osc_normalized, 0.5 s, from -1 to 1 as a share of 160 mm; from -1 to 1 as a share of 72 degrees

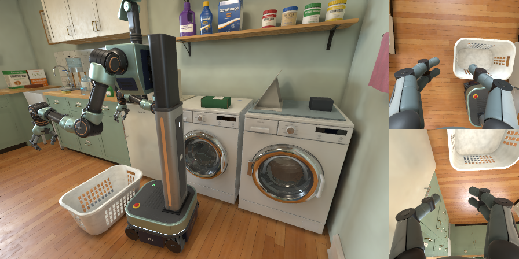R 466 -243 766, 34 -6 -94, 18 98 0, 55, tips 0 -36 145, 12 35 147, -12 36 147. L 561 302 767, 34 -6 -94, -17 -98 0, 55, tips 0 37 145, 12 -35 146, -12 -35 146. Base. Camera -578 945 1195, 29 -89 -35, -95 -30 -3

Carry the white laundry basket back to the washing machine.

[0.002, -0.003, -0.262, 0.000, 0.000, 0.000, 0.13, 0.000, 0.000, 0.000, 0.000, 0.000, 0.000, 0.000, 0.000, 0.000, -0.004, -0.002, -0.263, 0.000, 0.000, 0.000, 0.12, 0.000, 0.000, 0.000, 0.000, 0.000, 0.000, 0.000, 0.000, 0.000, 0.000, 0.000, 0.000]
